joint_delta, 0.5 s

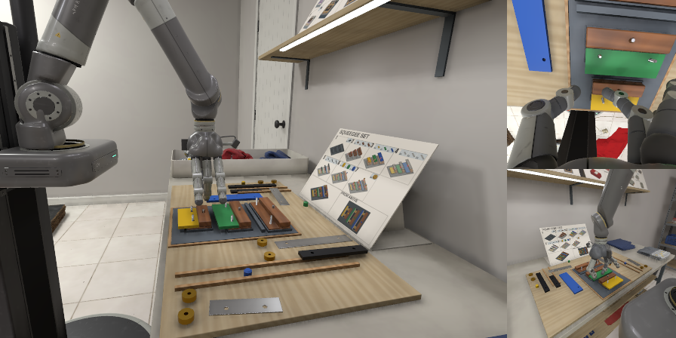R joints -14 16 -14 133 -2 36 68, 440 8 89, 1 0 -100, 13 -99 0, 38, tips 0 -32 176, 30 125 157, 0 29 178, -30 125 157. Torso joints 733. Base. Camera 449 -776 341, 16 96 -23, 99 -16 4

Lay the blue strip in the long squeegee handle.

R551525608452437522129501t500499500i500500500m500500500r500500500 B500500500
